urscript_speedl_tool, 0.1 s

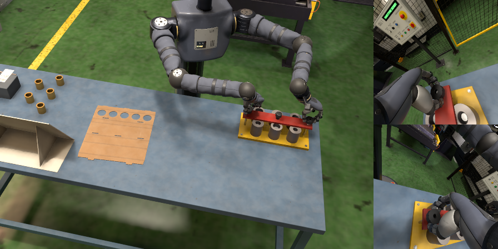R 361 1249 1314, 0 100 0, 62 0 79, 32, tips 16 23 124, 25 70 125, 7 69 125, -10 43 56, -22 42 51. L 644 1249 1259, 0 100 0, -99 0 -10, 32, tips 15 -23 124, 24 -70 125, 6 -70 125, -10 -43 56, -22 -42 51. Base. Camera 1371, 4 72 69, 100 -5 0

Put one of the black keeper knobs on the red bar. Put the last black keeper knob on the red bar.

speedl(in_tool([0.000, 0.000, 0.000, 0.04, -0.02, 1.40]), a=5) # right
rq_move(210) # right
set_thumb([0.000, 0.000, 0.000]) # right
set_index([0.000, 0.000, 0.000]) # right
set_middle([0.000, 0.000, 0.000]) # right
set_ring([0.000, 0.000, 0.000]) # right
set_little([0.000, 0.000, 0.000]) # right
speedl(in_tool([0.000, 0.000, 0.000, 0.00, 0.04, 1.39]), a=5) # left
rq_move(211) # left
set_thumb([0.000, 0.000, 0.000]) # left
set_index([0.000, 0.000, 0.000]) # left
set_middle([0.000, 0.000, 0.000]) # left
set_ring([0.000, 0.000, 0.000]) # left
set_little([0.000, 0.000, 0.000]) # left
set_base([0.000, 0.000, 0.00])
